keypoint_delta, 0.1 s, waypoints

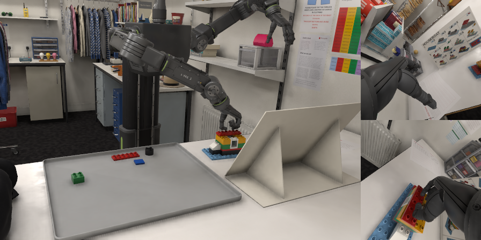R 209 383 1137, 0 100 0, 94 1 33, 11, tips 14 23 90, 15 56 92, 5 36 62, -8 34 56, -18 33 50. L 405 47 1322, 0 100 0, -59 0 81, 81, tips 13 10 103, 18 -89 104, 3 -89 105, -11 -90 102, -24 -88 86. Base. Camera 471, 1 29 96, 100 -5 0

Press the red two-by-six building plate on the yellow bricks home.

R497507498507500502498499501t500501500i499500499m500500500r500500500l500500500 L500500500501500501501500501 B500500500
